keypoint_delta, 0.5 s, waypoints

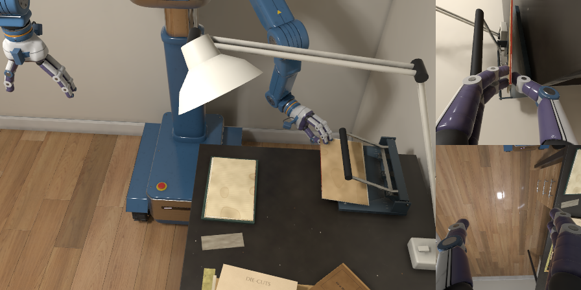R -425 695 828, 0 100 0, 100 0 -7, 126, tips 0 -75 146, 12 74 147, -12 74 147. L 353 1083 1021, 62 17 -77, -11 99 13, 0, tips 0 10 144, 12 -5 146, -12 -4 145. Camera 1143, 0 73 68, 100 0 0

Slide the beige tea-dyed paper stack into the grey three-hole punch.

R499500499501500500501500500 L512475485472588534484586518t500483491i500516491m500517490
